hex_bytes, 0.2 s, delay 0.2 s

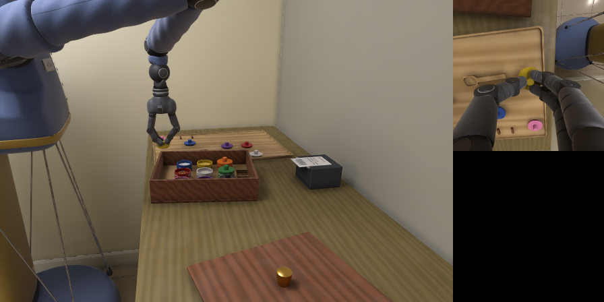R -247 397 1225, 0 100 0, -100 0 -6, 4, tips 0 -14 176, 15 11 177, -15 12 177. Base. Camera 475, 0 34 94, 100 -1 0

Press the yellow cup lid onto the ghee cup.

97369F748800800800FFF800800800800800800800800800800800800
